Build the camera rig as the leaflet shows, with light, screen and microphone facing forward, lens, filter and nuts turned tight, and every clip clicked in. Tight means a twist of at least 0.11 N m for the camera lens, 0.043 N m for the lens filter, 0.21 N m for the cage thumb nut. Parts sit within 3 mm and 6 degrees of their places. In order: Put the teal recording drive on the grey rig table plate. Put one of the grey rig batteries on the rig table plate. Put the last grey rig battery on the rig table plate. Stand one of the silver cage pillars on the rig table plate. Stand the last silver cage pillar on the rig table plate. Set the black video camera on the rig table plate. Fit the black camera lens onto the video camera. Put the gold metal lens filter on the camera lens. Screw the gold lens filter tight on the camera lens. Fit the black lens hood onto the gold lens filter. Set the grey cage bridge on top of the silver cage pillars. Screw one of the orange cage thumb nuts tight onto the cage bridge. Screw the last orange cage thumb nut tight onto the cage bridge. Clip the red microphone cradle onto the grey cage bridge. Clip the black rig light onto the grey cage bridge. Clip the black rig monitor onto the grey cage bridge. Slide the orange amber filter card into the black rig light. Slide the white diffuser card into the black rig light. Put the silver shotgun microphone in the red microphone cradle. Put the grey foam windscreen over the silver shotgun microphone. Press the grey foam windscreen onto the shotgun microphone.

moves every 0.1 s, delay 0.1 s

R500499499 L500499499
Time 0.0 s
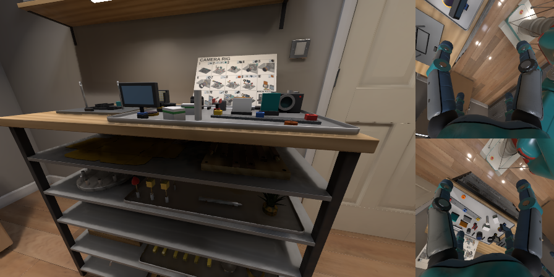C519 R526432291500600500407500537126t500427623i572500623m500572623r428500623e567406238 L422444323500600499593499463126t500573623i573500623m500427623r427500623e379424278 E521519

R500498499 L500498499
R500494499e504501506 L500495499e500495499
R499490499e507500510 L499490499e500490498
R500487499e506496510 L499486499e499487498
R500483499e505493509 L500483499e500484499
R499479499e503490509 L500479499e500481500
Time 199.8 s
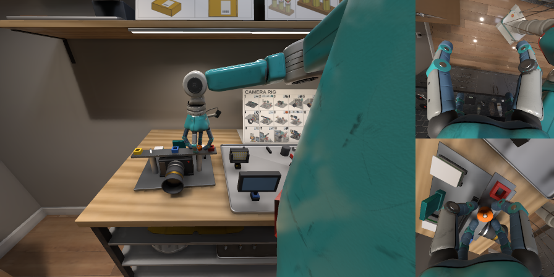C528 R491566358500600502504502400039t500474623i524500623m500527623r474500623e562498352 L387441176501600500558499581126t500573623i573500623m500427623r427500623e421422124 E445528

R502500500500441500500i503500501
R501500500500441500500t500503501i498500501m500495500r505500500
R500499500500440500500t500504501i496500501m500494500
R500498500500444500500t500505500i495500500m500494500r505500500
R501498500500465500500t500506500i494500500m500494500r506500500
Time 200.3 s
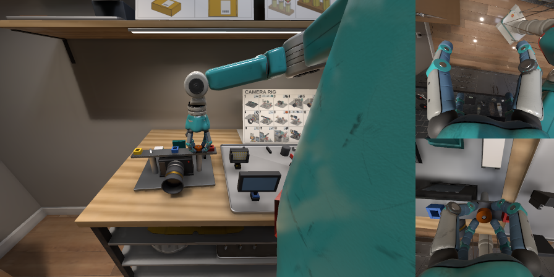C528 R491567358499600501591501459032t500477624i523500624m500523624r477500623e562494354 L387441176501600500558499581126t500573623i573500623m500427623r427500623e421422124 E445528

R500498500500487501500t500502499i497500499m500498499r502500499
Rt500506497i491500496m500491496r509500496
Rt500511495i484500492m500484492r517500492
R501499500500505500500t500513494i482500490m500481490r519500490
R501498499500525500500
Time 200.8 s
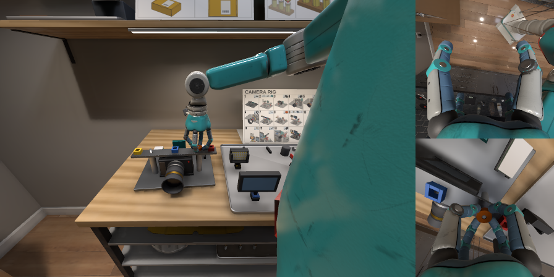C528 R491567358498600501598502478022t500482622i517500622m500518622r481500623e562494353 L387441176501600500558499581126t500573623i573500623m500427623r427500623e421422123 E445528

R501498499500547500500i484500492
R500498500500557500500
R500498500500559500500
R500498500500560500500
R500498500500560500500
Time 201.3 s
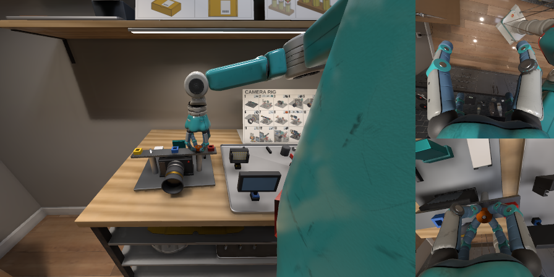C528 R491567358499600501543502410021t500483622i516500622m500518622r482500622e562497353 L387441176501600500558499581126t500573623i573500623m500427623r427500623e421422124 E445528

R500498500500559500500
R500498501500560500500t500513493i482500489m500481489r520500489
R500498501500560500500t500514492i479500488m500478488r522500488
R500498501500559500500t500516491i477500486m500476486r524500486
R500498501500560500500m500476485
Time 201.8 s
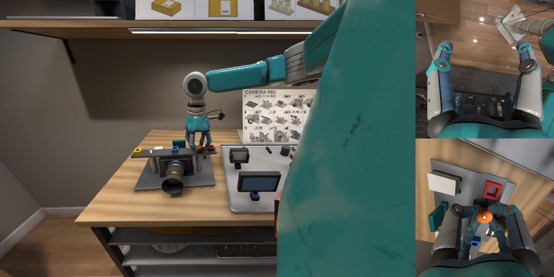C528 R491567358500600501438501421021t500483622i516500622m500518622r482500622e562502351 L387441176501600500558499581126t500573623i573500623m500427623r427500623e421422124 E445528

R500498501500560500500
R500498501500560500500
R501498501500560500500
R501498502500560500500
R501498502500560500500
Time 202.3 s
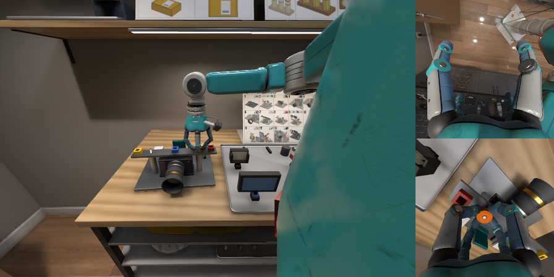C528 R491567358500600499402500521020t500483622i516500622m500517622r482500622e563508348 L387441176501600500558499581126t500573623i573500623m500427623r427500623e421422124 E445528

R501498501501560499500
R501498501501559499500
R502498501500559500500
R502498501500560500500
R502498501500560500500
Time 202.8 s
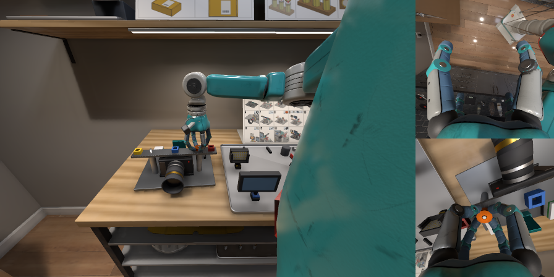C528 R491567358499600499475501597020t500483622i516500622m500517622r482500622e563515345 L387441176501600500558499581126t500573623i573500623m500427623r427500623e421422124 E445528

R502498501501560500500
R502498500501560500500
R502498500500560500500t500512493i482500490m500482490r518500490e498514490
R502498500500559500500t500504498i494500497m500493497r507500497
R502498500500551499500t500499500i501500500m500501500r499500500
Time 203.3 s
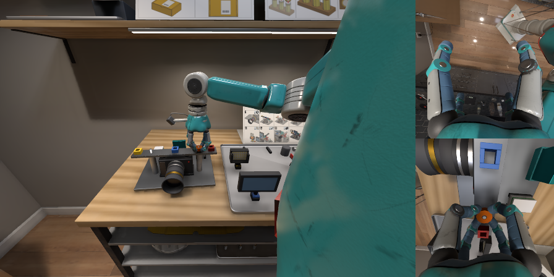C528 R491567358498600500576502565021t500483622i516500622m500517622r482500622e562524339 L387441176501600500558499581126t500573623i573500623m500427623r427500623e421422123 E445528

R501498500500511499500t500498500i502500500m500502500r498500500
R501498500500466500500t500498500i503500500m500503500r497500500
R501498500500444501500t500497500i504500500m500504500r497500500
R500499499500441500500t500495500i507500500m500506500r495500500
R500499499500440500500t500495500i506500501m500505501
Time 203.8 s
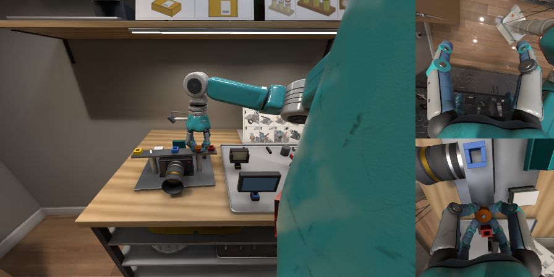C528 R491567358498600499556501583029t500478623i521500622m500521622r478500622e562520342 L387441176501600500558499581126t500573623i573500623m500427623r427500623e421422123 E445528

R500499499500440500500m500504501
R501499500500440500500t500499500r497500501
R502500501500440500500r496500501
R502500501500441500500r495500502
R501499500499441500500r494500502
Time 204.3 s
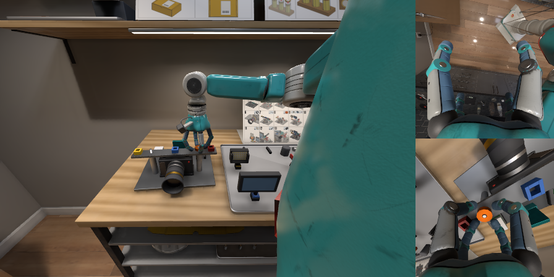C528 R491567358500600500451500587038t500474623i526500623m500525623r476500622e563512347 L387441176501600500558499581126t500573623i573500623m500427623r427500623e421422123 E445528

R499498499499440501500r498500501
R500498499500441501500
R500499499500441500500
R500499500500440500500r501500499
R501499500500440500500t500499501r501500500
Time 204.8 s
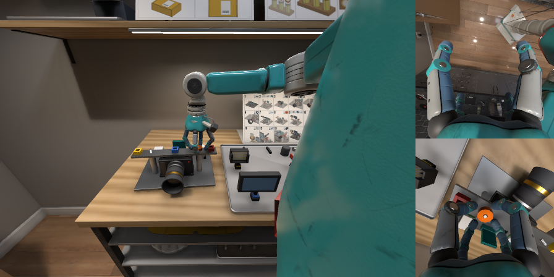C528 R491567358500600500400500495037t500475622i526500623m500526623r473500624e562505350 L387441176501600500558499581126t500573623i573500623m500427623r427500623e421422123 E445528

R501499500500440500500r501500500
R501499499500441500500
R500498499500441500500
R500498499500441500500
R500498500500440501500
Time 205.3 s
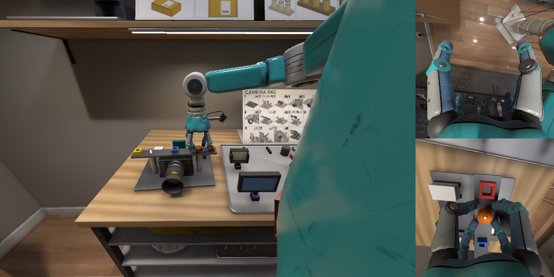C528 R491567358500600501461501408038t500474623i526500623m500526623r474500623e562500352 L387441176501600500558499581126t500573623i573500623m500427623r427500623e421422123 E445528

R502499501500441500500
R502500500500440500500i503500501
R502500500500440500500i504500501
R501500500500441500500t500505500i499500501m500496500r505500500
R500499500500441501500t500506500i496500501
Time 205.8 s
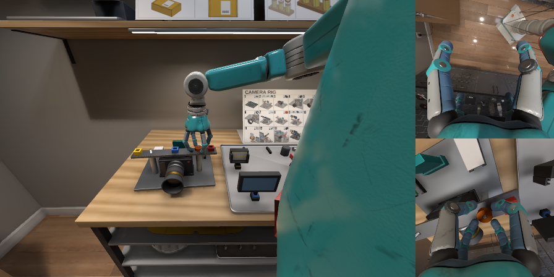C528 R491567358499600501565501424038t500474624i525500623m500525623r474500623e562496353 L387441176501600500558499581126t500573623i573500623m500427623r427500623e421422123 E445528

R501498500500445501500t500506500i495500500m500495500r506500500
R501498500500465500500t500506500i494500500m500495500r506500500
R501499500500487500500i495500500m500496501r505500500
Rt500503498i495500498m500497499r505500498
Rt500507496i490500495m500490495r512500494
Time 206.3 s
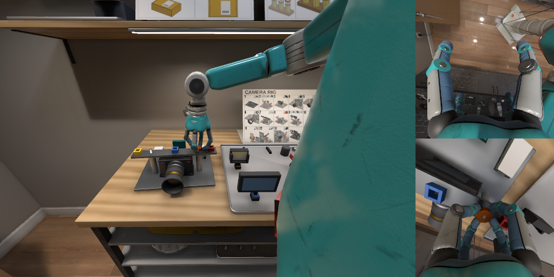C528 R491567358498600501598502479025t500481624i519500624m500520624r480500624e562494354 L387441176501600500558499581126t500573623i573500623m500427623r427500623e421422123 E445528

R501499499500504500500t500510495i487500493m500486493r515500492
R501499499500525500500t500511495i487500493m500486493r516500492
R501498500500547500500t500512494i485500492m500484492r518500491
R500498500500557500500t500512494i485500492r518500491
R500498500500559500500m500484491
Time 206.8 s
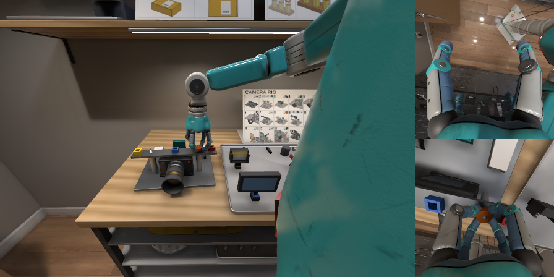C528 R491567358498600501578502437021t500483622i517500622m500518622r481500623e562496353 L387441176501600500558499581126t500573623i573500623m500427623r427500623e421422123 E445528

R500498500500560500500
R500498500500560500500
R500498500500560500500t500513493i484500491m500483490r519500489
R500498501500559500500t500514493i481500490m500480489r522500488
R500498501500560500500t500512494i484500492m500482491r519500490
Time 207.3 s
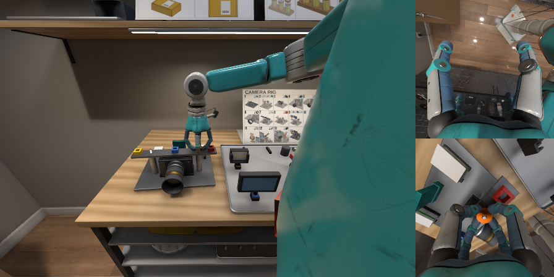C528 R491567358500600501478501403021t500483622i517500622m500518622r482500622e562500352 L387441176501600500558499581126t500573623i573500623m500427623r427500623e421422123 E445528

R500498501500560500500t500514493i481500490m500480489r521500488
R500498501500560500500t500516491i478500487m500478487r523500486
R500498501500560500500i477500486m500476485r525500485
R500498501500559500500m500476486
R501498501500559500500
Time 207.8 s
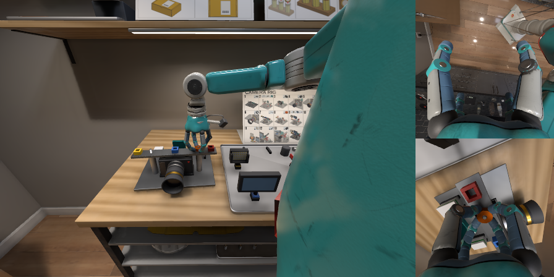C528 R491567358500600500403500477021t500483622i517500622m500517622r483500622e563506350 L387441176501600500558499581126t500573623i573500623m500427623r427500623e421422124 E445528

R501498501500560500500
R501498501500560500500
R501498501500559500500
R501498501500560500500
R501498501500560500500
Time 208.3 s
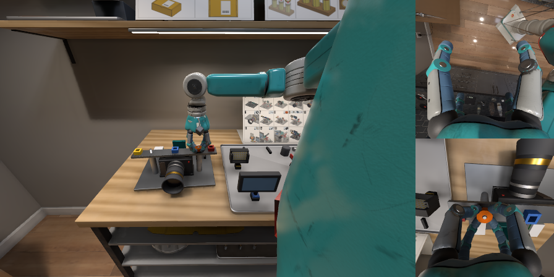C528 R491567358499600499436500577020t500483622i517500622m500517622r483500622e563512346 L387441176501600500558499581126t500573623i573500623m500427623r427500623e421422123 E445528

R502498501500560500500
R502498501500559500500e500511494
R502498500500560500500
R502498500500560500500
R502498500500560500500t500513493i483500491m500483491r518500490
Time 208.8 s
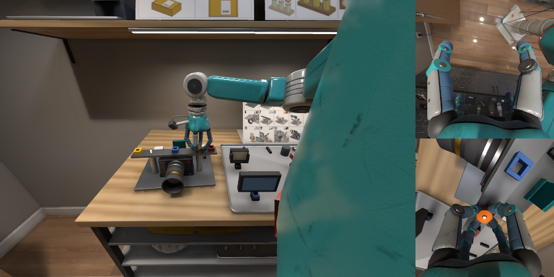C528 R491567358498600499541502591020t500483622i517500622m500517622r483500622e563519342 L387441176501600500558499581126t500573623i573500623m500427623r427500623e421422123 E445528

R501498500500559499500t500505498i494500497m500494497r507500497
R501498500500552499500t500499500i501500500m500501500r499500500
R501498500501513500500t500498500i502500500m500502500r498500500
R501498500501471500500t500497500i503500500m500503500r498500500
R501499500500451500500t500496500i504500500m500504500r497500500
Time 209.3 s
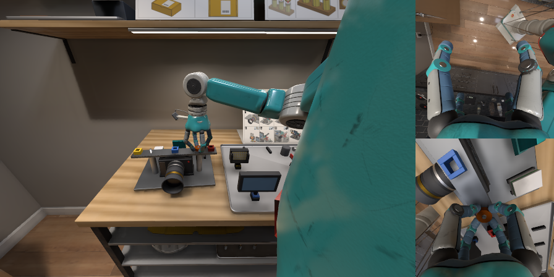C528 R491567358498600500587501549025t500480623i519500622m500519622r480500623e561523339 L387441176501600500558499581126t500573623i573500623m500427623r427500623e421422124 E445528

R501499500500447500500t500495500i507500501m500506501r495500500
R500499499500447500500t500495500
R500499499500447500500t500497500
R501499500500447500500
R502500501499447500500m500501500r496500501
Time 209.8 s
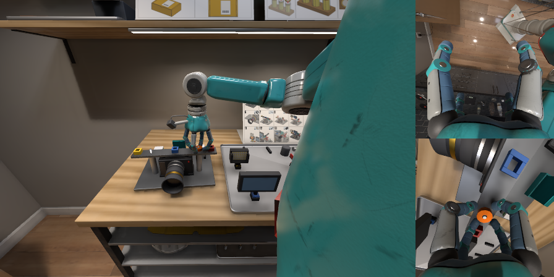C528 R491567358499600500508500600037t500474623i525500623m500525623r478500622e563515345 L387441176501600500558499581126t500573623i573500623m500427623r427500623e421422124 E445528

R502500501499447500500m500501500r495500502
R501500500500448500500t500504500i496500500m500496500r500500502
R501500500500448500500t500505500i495500500r502500501
R500499500500450501500i495500500r505500500
R500498500500468501500t500505500i495500500m500496500r506500500
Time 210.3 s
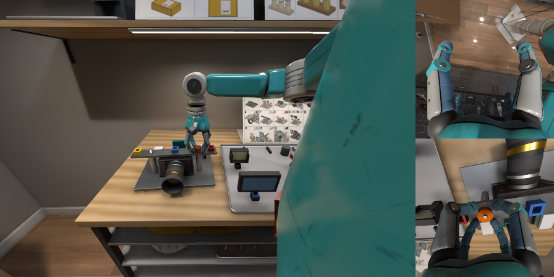C528 R491567358500600500422500563031t500478623i523500623m500522623r478500623e563509348 L387441176501600500558499581126t500573623i573500623m500427623r427500623e421422124 E445528

R501498499t500505500i495500500m500496500r505500500
Rm500496500
Rt500503498i493500497m500494498r506500497
R500499500500504500500t500508496i486500493m500488494r513500493
R500499500500524500500t500510495i483500491m500485492r515500492
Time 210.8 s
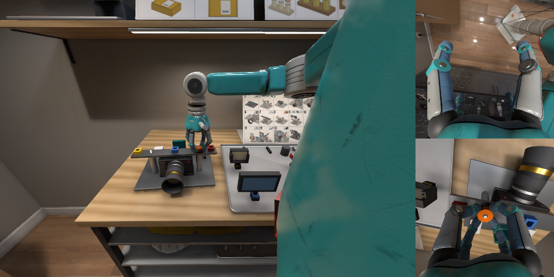C528 R491567358500600500412500548023t500482623i519500623m500518623r483500623e563509348 L387441176501600500558499581126t500573623i573500623m500427623r427500623e421422124 E445528

R501498500500547500500t500510495i483500491r515500492
R501498500500557500500t500510494i482500490m500485492
R500498500500556500500r515500491
R500498500500546500500t500511494i481500489m500484491r517500490
R500498500500533500500t500513493i479500488m500481490r519500489e500505497
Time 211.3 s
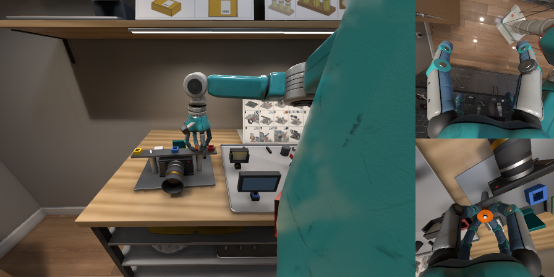C528 R491567358499600499478501598021t500483622i518500623m500517622r484500622e563515345 L387441176501600500558499581126t500573623i573500623m500427623r427500623e421422124 E445528

R501498500500526500500t500515492i476500486m500479488r522500487
R500499500500497500500t500516491i475500485m500478487r523500486
hold
hold
hold
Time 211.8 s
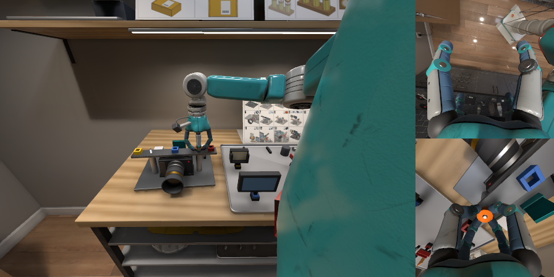C528 R491567358500600499492501600020t500483622i518500622m500516622r484500622e563515345 L387441176501600500558499581126t500573623i573500623m500427623r427500623e421422124 E445528

hold
Rt500513493i480500488m500483490r518500489
Rt500505498i492500497m500493497r507500497
Rt500499500i501500500m500501500r499500500
Rt500498500i502500500m500502500r498500500
Rt500497500i503500500m500503500r497500500
Rt500496500i504500500m500504500r496500500
hold
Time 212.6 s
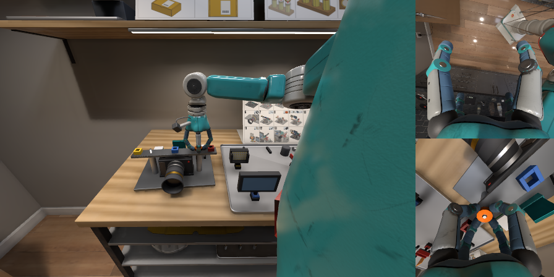C528 R491567358499600499492501600027t500479622i521500623m500520622r481500622e563515345 L387441176501600500558499581126t500573623i573500623m500427623r427500623e421422124 E445528

Rt500499500r496500500
Rr496500500
hold
R502498499r495500501
R502490499
R502480500t500498500i502500500m500502500r492500502
R507471501496498503500t500497500i503500500m500503500r495500501
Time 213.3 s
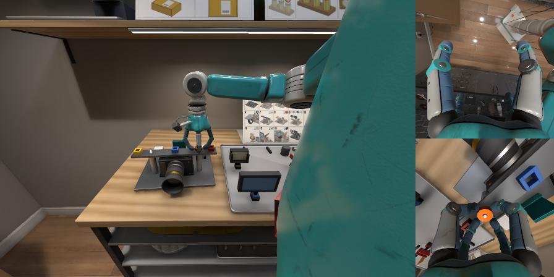C528 R491565358499600499492501600031t500478622i523500623m500522622r477500622e563513346 L387441176501600500558499581126t500573623i573500623m500427623r427500623e421422123 E445528

R516466501492496507500t500497501m500503501r497500501
R533468503489494509500t500498501m500503501
R550473505488492510500t500498501e554479490
R559480507489490510500t500499500e557480483
R562486509492490508500e552479480
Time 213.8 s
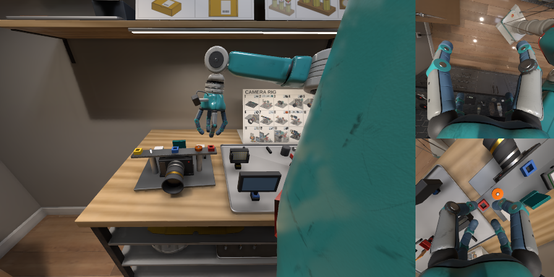C528 R508549359486597482480515597038t500474623i526500623m500526623r473500623e586502342 L387441176501600500558499581126t500573623i573500623m500427623r427500623e421422124 E445528

R562492511496490505500e545482478
R562496511498489504500e539487476
R562500512499489502500e532491477
R563504513501489501500
R562507514503488500500
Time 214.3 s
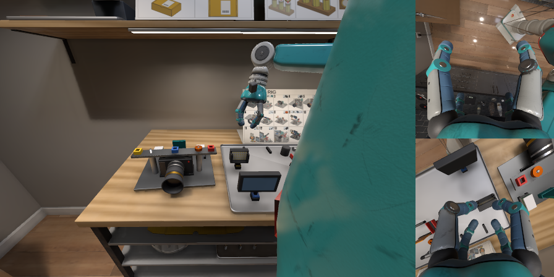C528 R541547365482595473460518590039t500474623i526500623m500526623r473500623e606496330 L387441176501600500558499581126t500573623i573500623m500427623r427500623e421422124 E445528

R561509515504488498500
R560512516504488497500
R559514516505488497500
R559517517506488496500
R559520517506488495500
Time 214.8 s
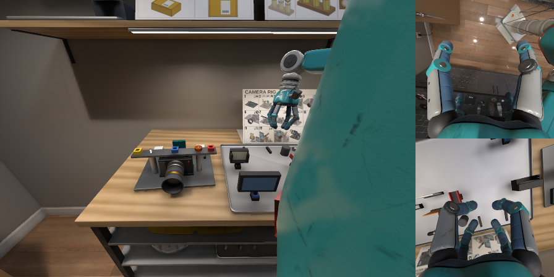C528 R574554374490597478442513581039t500474623i526500623m500526623r473500623e614494321 L387441176501600500558499581126t500573623i573500623m500427623r427500623e421422124 E445528

R557524517507488494500
R554528517507488493500
R550533515506490494500
R543537513505493496500
R529536508504496497500
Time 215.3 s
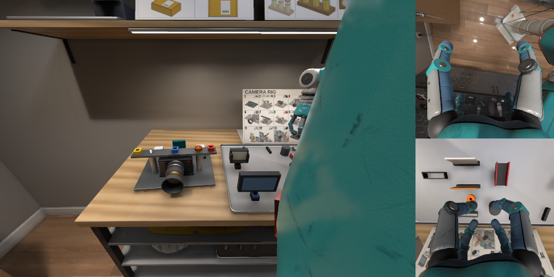C528 R604569382504599488428511569039t500474623i526500623m500526623r473500623e613498320 L387441176501600500558499581126t500573623i573500623m500427623r427500623e421422124 E445528

R515530503
R505518500
R500506500500500500500
hold
hold
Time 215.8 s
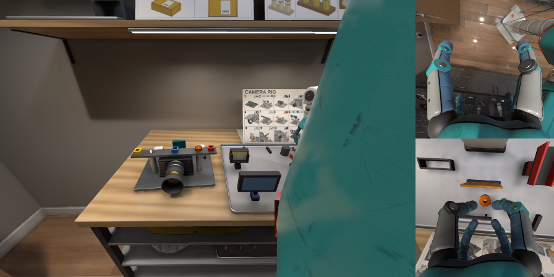C528 R610581384506599490427511567039t500474623i526500623m500526623r473500623e611503321 L387441176501600500558499581126t500573623i573500623m500427623r427500623e421422124 E445528

hold
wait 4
R500510499
R501521498
R501525498501500500500
R502522498
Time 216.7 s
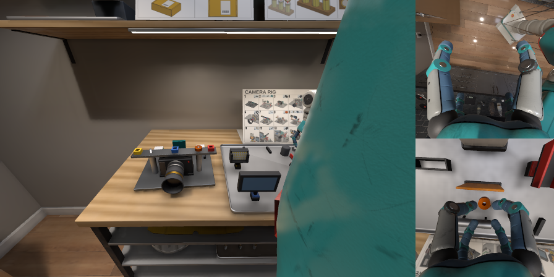C528 R610587383506599490427511567039t500474623i526500623m500526623r473500623e609507321 L387441176501600500558499581126t500573623i573500623m500427623r427500623e421422124 E445528

R502515498
R500507499
R500502499
R500501500t500504500i496500500m500496500r504500500
R500500500502500501500t500503499i496500499m500496499r504500499
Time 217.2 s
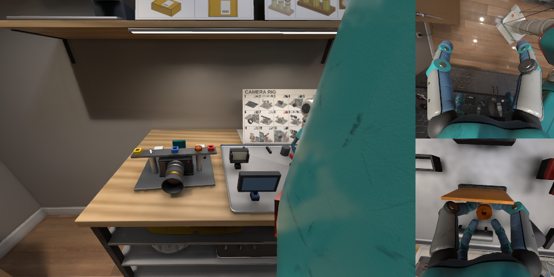C528 R611593383506599491427511567039t500474623i526500623m500526623r473500623e607510321 L387441176501600500558499581126t500573623i573500623m500427623r427500623e421422124 E445528

R499500500503500502500t500507497i489500496m500489496r511500496
R498500501504500503500t500512495i482500492m500482492r518500492
R498499502505500503500t500514494i481500491m500481491r519500491
R498498501505500503500t500508497i489500495m500490495r512500495
R498498501504500503500i489500495m500490496
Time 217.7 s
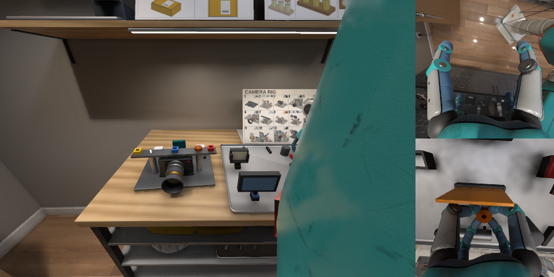C528 R609593383502600498426503568021t500482621i517500620m500516620r483500620e609510318 L387441176501600500558499581126t500573623i573500623m500427623r427500623e421422124 E445528

hold
R499499501501500501500
Ri490500496m500491496r511500495
Rt500508496i488500494m500489494r513500494
Ri487500494m500488494
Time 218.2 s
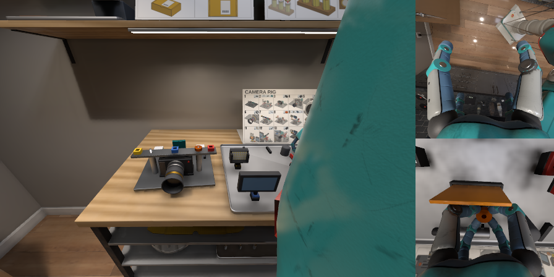C528 R609593384499600501426499568021t500481621i517500620m500516620r482500620e610510317 L387441176501600500558499581126t500573623i573500623m500427623r427500623e421422124 E445528

Rt500509496i486500493r514500493
Rm500487494
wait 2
R500489499
R498478499500499500500
R488469500499492500500
